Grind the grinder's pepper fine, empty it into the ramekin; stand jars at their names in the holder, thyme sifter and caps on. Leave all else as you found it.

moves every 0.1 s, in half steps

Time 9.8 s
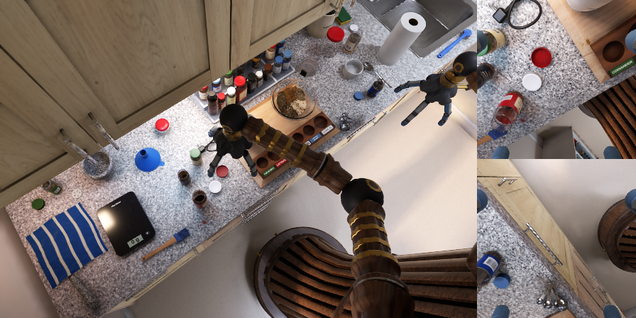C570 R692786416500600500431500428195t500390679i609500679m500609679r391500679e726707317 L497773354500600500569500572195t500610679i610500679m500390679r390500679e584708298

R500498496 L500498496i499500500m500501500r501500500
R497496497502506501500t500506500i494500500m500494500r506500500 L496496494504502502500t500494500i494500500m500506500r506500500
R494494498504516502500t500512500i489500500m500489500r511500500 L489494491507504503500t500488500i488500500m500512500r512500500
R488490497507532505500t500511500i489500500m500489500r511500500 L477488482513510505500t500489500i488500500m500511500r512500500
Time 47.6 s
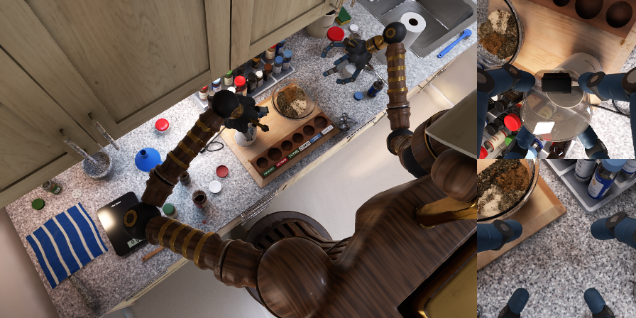C570 R609795468444583503557536574111t500435679i565500679m500565679r434500679e661778369 L511767388527592529521524405076t500547678i547500678m500451679r451500679e432733285

R570526549514500458500e527468533 L501510518491520527500
R571530548510496456500e528466536 L501512518491520527500
R573532544507492457500e527462540 L501510518489520526500
R576534541504488460500e525458543 L501508518487520525500
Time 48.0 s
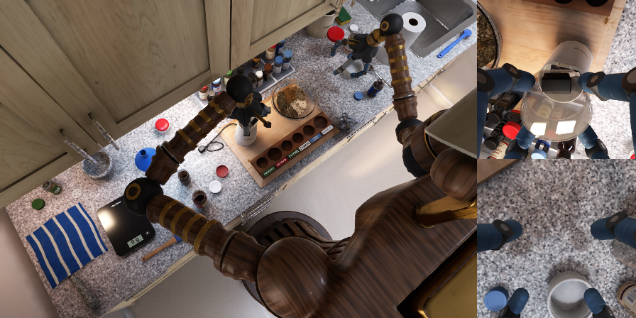C570 R627803479472596507561512578111t500435679i565500679m500565679r434500679e668771377 L510770392512598518501518402076t500547678i547500678m500451679r451500679e434722300

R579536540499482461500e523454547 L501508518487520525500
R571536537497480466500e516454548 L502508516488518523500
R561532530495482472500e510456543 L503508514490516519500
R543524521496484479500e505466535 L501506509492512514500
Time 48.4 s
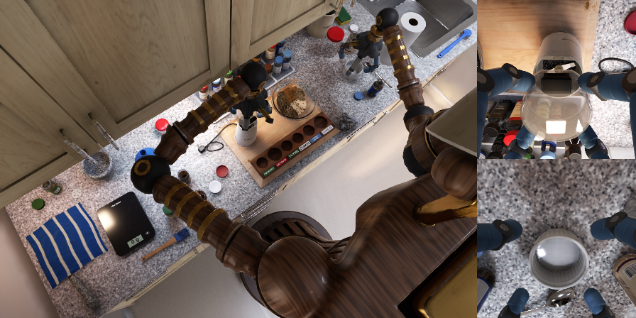C570 R643812487495600501551502586111t500435679i565500679m500565679r434500679e672761385 L511772396498600509486508401076t500547678i547500678m500451679r451500679e440713313

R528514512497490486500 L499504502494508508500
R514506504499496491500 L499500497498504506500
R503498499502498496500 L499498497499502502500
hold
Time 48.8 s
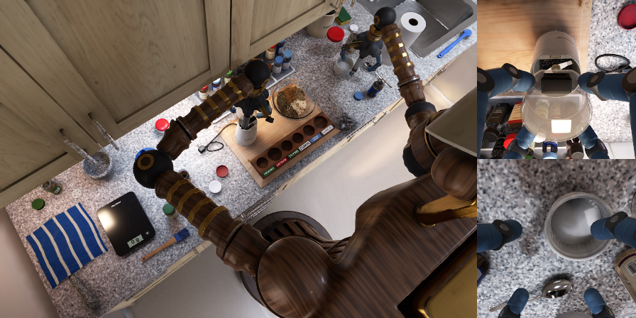C570 R645813488500600500548500588111t500435679i565500679m500565679r434500679e673759388 L510773397495600506483505402076t500547678i547500678m500451679r451500679e442711317

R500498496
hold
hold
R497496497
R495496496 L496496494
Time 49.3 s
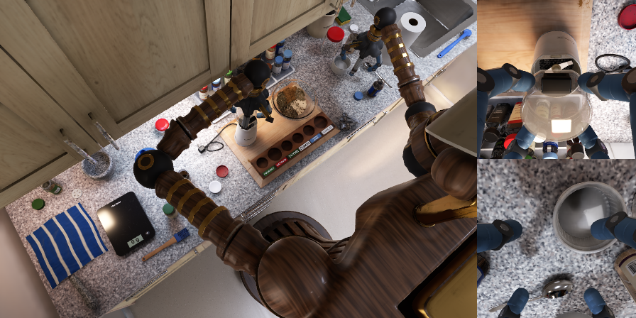C570 R646813488500600500548500588111t500435679i565500679m500565679r434500679e673759388 L510773397495600506483505402076t500547678i547500678m500451679r451500679e442711317

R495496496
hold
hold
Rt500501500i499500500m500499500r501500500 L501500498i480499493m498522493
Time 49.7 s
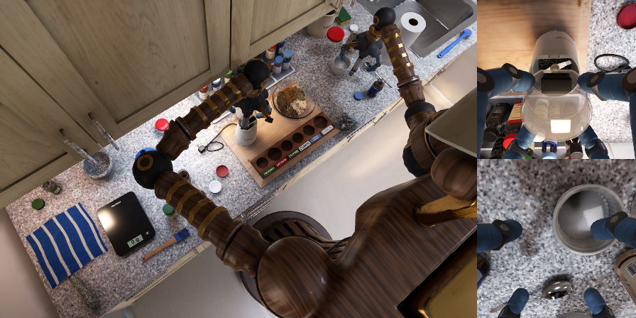C570 R645813488500600500548500588111t500435679i565500679m500565679r434500679e673759388 L510772396495600506483505402076t500547678i547500678m500451679r451500679e442711316

R494498499500496500500t500502500i497500500m500497500r503500500 L502504496498500499500t500479492i470499487m498531487r532499487
R486498503500492500500t500509499i486500498m500486498r514500498 L503508493497500497500t500475490i465500484m498536484r537499484
R478496506500486500500t500503500i497500500m500496500r504500500 L507516490493500495500m498537484
R472496510500482500500t500499500i502500500m500502500r498500500 L507522488492498494500r538499483
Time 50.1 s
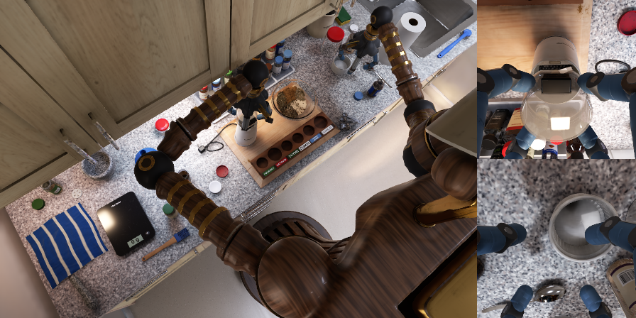C570 R642813489500600500541500591098t500440679i558500678m500558678r442500678e672758390 L511775395498600503483502401075t500546678i546500678m499452678r451500679e442713316

R469498513500480500500 L507522488493498495500m499537484
R466498514500480500500 L506516492495500496500
R467496512500480500500 L502512494e503502503
R467496510502480501500 L502510496
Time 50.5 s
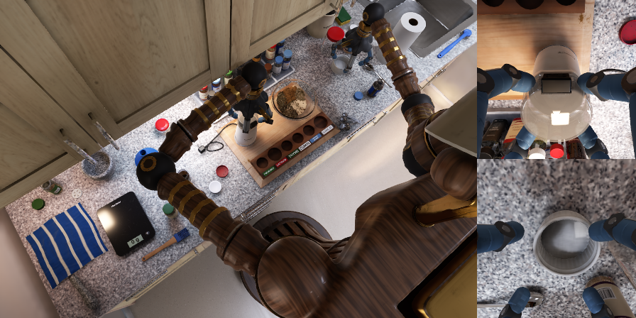C570 R635813493500600499528501596105t500437679i562500678m500563679r437500678e669755394 L512779394500600499484499401075t500546678i546500678m499452678r452500679e443715316

R477496508502486501500 L500508496
R483496504500490500500 L500508496
R491498501 L500514496
L502518496
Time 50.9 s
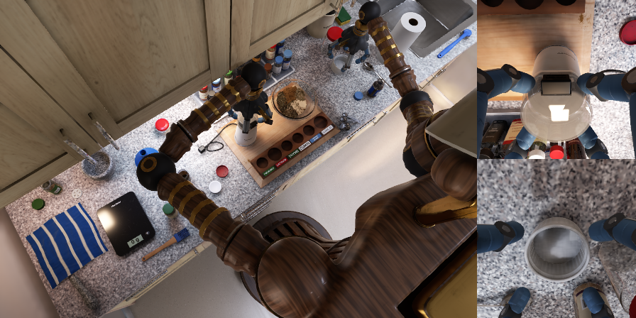C570 R631813494500600499520501598106t500437679i563500678m500563678r437500678e667754397 L512780394500600499484499401075t500545678i546499677m498451678r451500679e443715316

L502524496
L500530496t500476490m502537484r538500483
L500534496
L502540496
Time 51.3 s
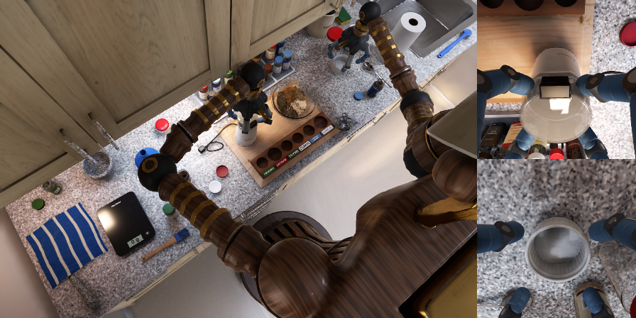C570 R631813494500600499520501598106t500437679i563500678m500563678r437500678e667754397 L512781394501600498484498401075t500544676i545497676m498450679r451499679e444716316

L502540496
L502540496
L502540496
hold
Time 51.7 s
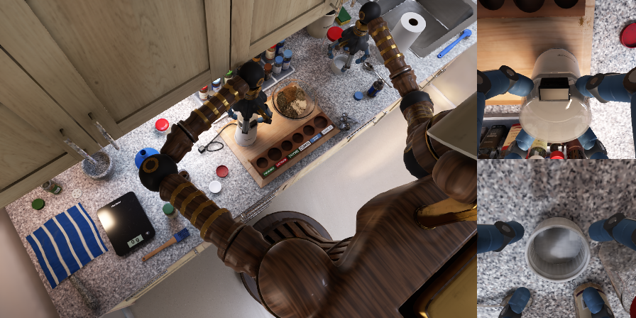C570 R631813494500600499520501598106t500437679i563500678m500563678r437500678e667754397 L512781394502600496483497401075t500543675i545497675m498449679r451498679e444717317

Lt500479493i468503489
hold
hold
hold
R500496500
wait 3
R498502499 L501534494t500481495i471503491m502536486r535502486
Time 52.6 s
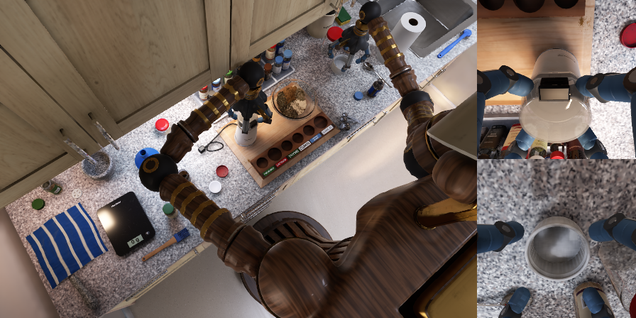C570 R632813494500600499520501598106t500437679i563500678m500563678r437500678e667754397 L512781394502600496483497401075t500543675i545497675m498449679r451498679e444717317

R498508499 L501530494t500483496i474503493m502533488r532502488
R497514497e500498500 L502522496t500485496i476503493m502531488r530502488
R497520497 L502512496t500485496i477503494m502530489r529501489
R497524497 L502502494t500486497i478503495m502528490r528501490
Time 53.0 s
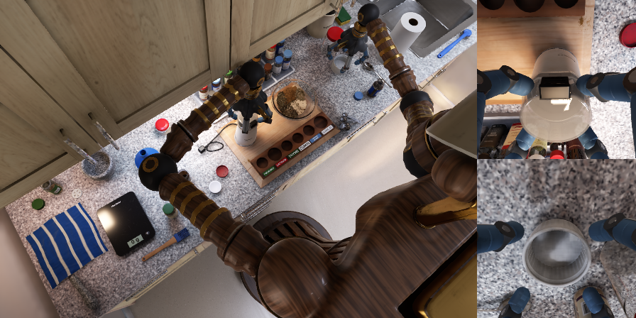C570 R631817494500600499520501598106t500437679i563500678m500563678r437500678e667754397 L512781394502600497483497401076t500544676i545497676m498449679r450499679e444717317

R497526497 L501490494i479503494r527501490
R500522496 L500484496i478502494m502526491r526501491
R501518494 L502480496i478500493m501524492r525500491e497484503
R500512496 L501480494m500523492r524500491
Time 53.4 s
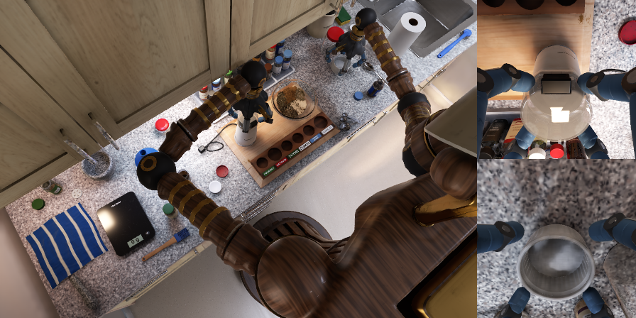C570 R631822494500600499520501598106t500437679i563500678m500563678r437500678e666756396 L512779395500600499484499401076t500546678i547500678m500451679r451500679e443715317

R500508496 L501486494
hold
Li477499492m499522493r523501492
Rt500502500i498500500m500498500r502500500
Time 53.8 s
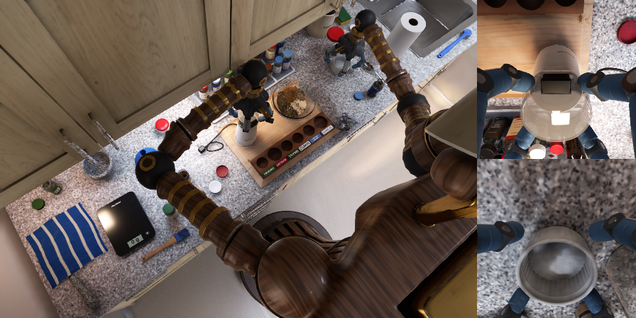C570 R631823494500600499520501598106t500437679i563500678m500563678r437500678e666757395 L512776394500600500484500401076t500546678i547500678m499451679r451500679e443714317

Rt500505500i496500500m500495500r504500500
Rr504500500
Rt500505500i496500500m500495500r505500500
Rt500505500i496500500m500496500r504500500
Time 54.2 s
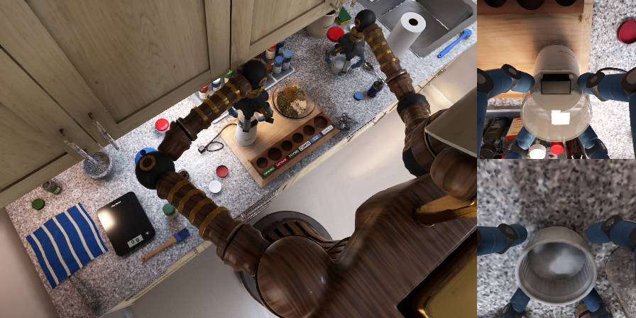C570 R631823494500600499520501598096t500442679i559500678m500558679r441500679e666757395 L512776394500600500484500401076t500546678i546499678m499451679r451500679e443714317

Rt500505500i496500500m500495500r504500500
Rt500505500i496500500m500496500r504500500
Rt500505500i496500500m500496500r504500500
Rt500504500i496500500m500496500r504500500
Rt500499500i496500500m500496500r504500500 Lt500484494i477499491m499522493r522501492
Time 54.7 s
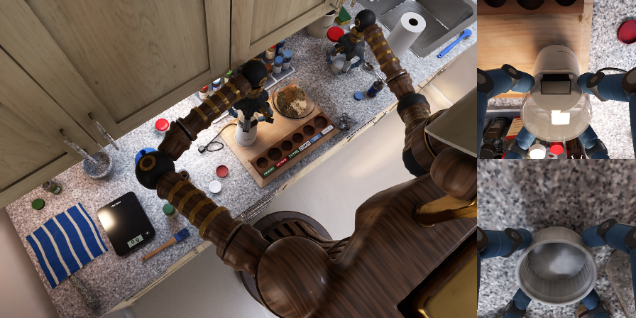C570 R631823494500600499520501598084t500449679i553500678m500553679r447500679e665757395 L512776394500600500484500401076t500546678i546499678m499451679r451500679e443714317

Rt500499500i496500500m500501500r500500501
Rt500501500i501500500m500499500
Rt500508498i492500498m500491498r509500498 Li478499492
Rt500513496i484500495m500482495r518500494
Rt500517495i477500493m500476492r523500492
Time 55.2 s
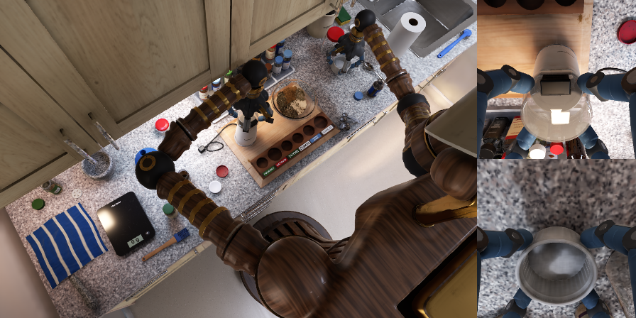C570 R631824494500600499520501598081t500450678i550500678m500551679r449500678e665757395 L512776394500600500484500401076t500546678i546498678m498450679r451500679e443714317

Rt500516495
hold
L499498497
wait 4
R500496496
hold
Lt500483494i477500491m501521494r522501493
hold
hold
L503500493504500502500t500477490i468500486m501532488r532501488
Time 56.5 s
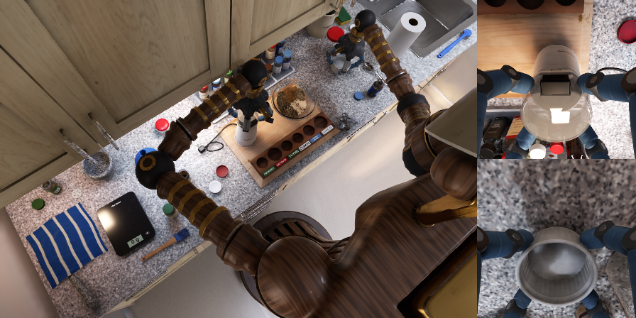C570 R631824494500600499520501598081t500451678i550500678m500551678r449500678e666757395 L512776394500600500484500401076t500545678i546498678m498450679r450500679e443714317

L505500487507502505500t500474488i465501483m501535486r536501485
L507504483509504508500i464501483m501536486r537501485
L507506483511504509500
L505510487508502506500m501536485
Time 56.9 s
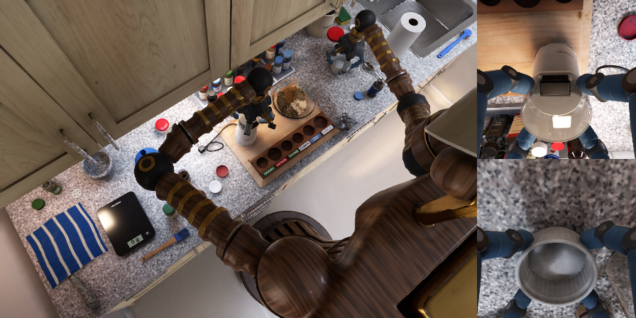C570 R631824494500600499520501598081t500451678i550500678m500551678r449500678e666757395 L513777392495600506481505402075t500545677i545498677m498450679r451500679e442714316

Rr521501493 L501510492506502502500
L499510497
L495506502498500499500
L494504504493500495500
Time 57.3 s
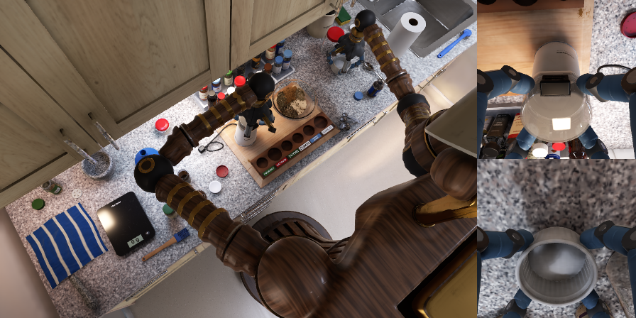C570 R631824494500600499520501598081t500451678i550500678m500551678r449500678e666757395 L513779392494600508480507402075t500545678i545498677m498450679r451500679e442715315

L494504504491500492500
L495508502490500493500
L497514501490500493500
L498520499
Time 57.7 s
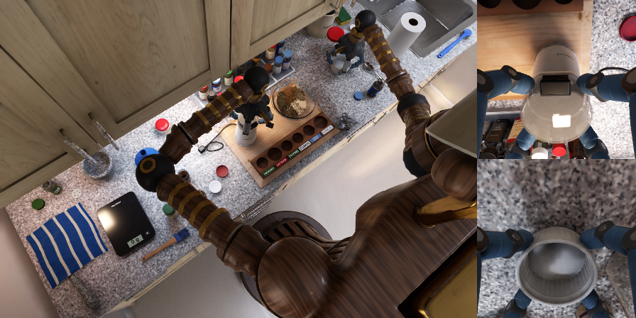C570 R631824494500600499520501598081t500451678i550500678m500551678r449500678e665757395 L513779393498600503480502402075t500545678i545498677m498451678r451500679e443716316

L499528497t500476490i466502485m502537484r538500483
L500534496e507512503
L501540494
L499540493493500495500
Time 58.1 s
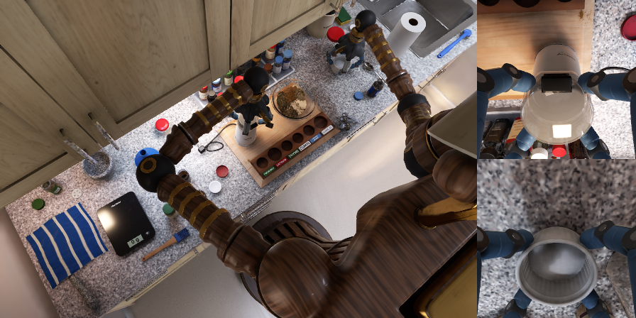C570 R631823494500600500520501598081t500451678i550500678m500551678r449500678e665756395 L512781394498600503481503402075t500547678i546501678m499453676r452502676e443715316

L499540493m501534488r536498487
hold
hold
L500524496
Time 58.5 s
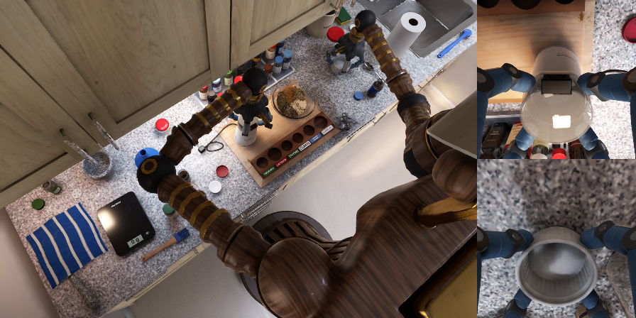C570 R631824494500600499520501598081t500451678i550500678m500551678r449500678e665757395 L512783394499600501481501402075t500546678i546500677m500452677r452500677e443717315

hold
hold
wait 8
L501520494
L501518494
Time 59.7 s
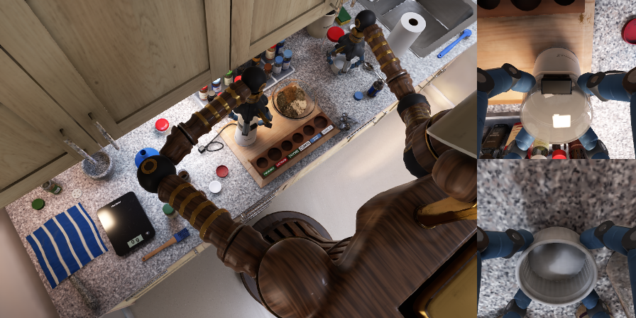C570 R631824494500600499520501598081t500451678i550500678m500551678r449500678e665757395 L512783394500600500481500402075t500546678i546500677m500451677r451500677e443717315

L501512494
L501508494
L501504494
L501502494
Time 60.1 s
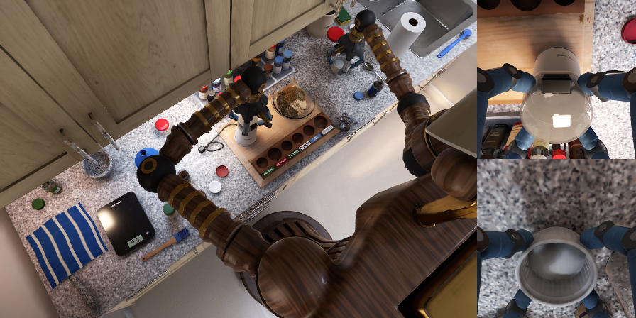C570 R631824494500600499520501598081t500451678i550500678m500551678r449500678e665757395 L512782394500600500481500402075t500546678i546500678m500451677r451500677e443717315

hold
Lt500481493i473500490m500528490r529500490
Lt500493498i490500497m500510497r510500497
Rr521502494 Lt500501500i501500500m500500501r499500500
Lt500501500m500499500
Lt500502500i501500500m500499500r499500500
Lt500502500i502500500m500499500r499500500
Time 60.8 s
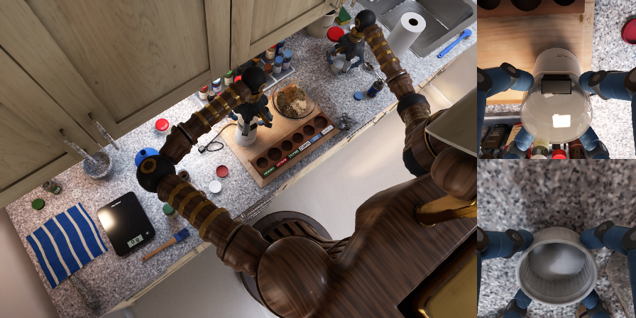C570 R631824494500600499520501598081t500451678i550500678m501551678r449500678e666757395 L512782394500600500481500402081t500549678i549500678m499449678r449500678e443717315

Lt500506500i507500500m500495500r495500500
Lt500511501i513500501m500488501r488500501
Li510500501m501488501
Lm501494501r495500501
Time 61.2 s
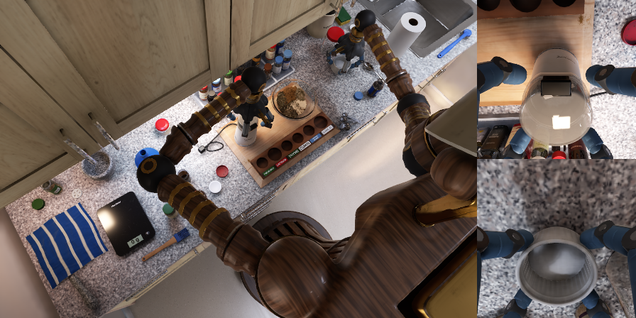C570 R631824494500600499520501598081t500451678i550500678m501551678r449500678e666757395 L512783393500600500481500402102t500559679i560500679m500438679r438500679e443717315

Lt500503500i502500500m500499500
Lm500501500
hold
L499498497m500501500
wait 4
R500490496 L500496496
R500484496 L500492496
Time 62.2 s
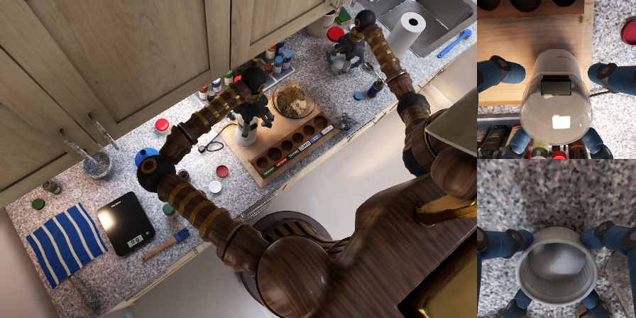C570 R631823494500600499520501598081t500451678i550500678m501551678r449500678e666757395 L512783393500600500481500402103t500561679i561500679m500438679r439500679e443717315

R499474493 L500486496
R497468488 L499482497
R492460477500502500500 L501478498
R487456464 L502476496
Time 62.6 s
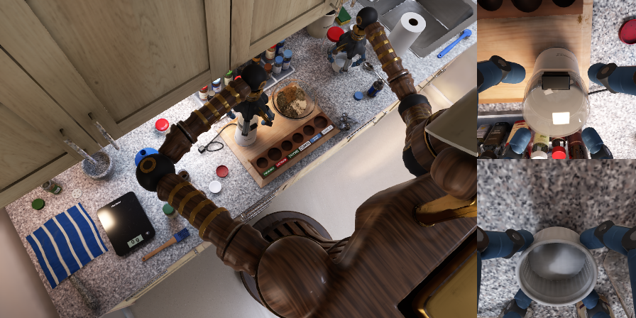C570 R630817492500600500521500598081t500451678i550500678m501551678r449500678e667757394 L512779394500600500481500402103t500561679i561500679m500438679r439500679e443716316

R483456449500504500500e512512481 L500476496
R476458438500504500500e510516476 L498476495e499482506
R473460432500504500500r520501494e512514477 L495478491
R470462433498506499500e522500483 L490480487502498501500
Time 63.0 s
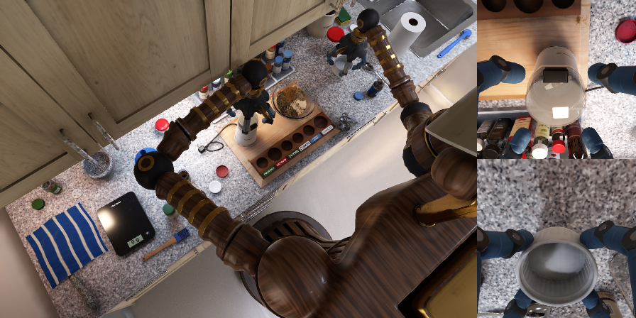C570 R625808480500600501524499597081t500451678i550500678m501551678r449500678e670761387 L512774393500600500481500402103t500561679i561500679m500438679r439500679e442712316

R468468432497506501500e533488490 L487484479
R467470434497504501500e537478494 L483484473502498501500
R465470433497504501500e538474499 L478488469502496501500
R464470432497506501500e538470503 L476488466502496501500
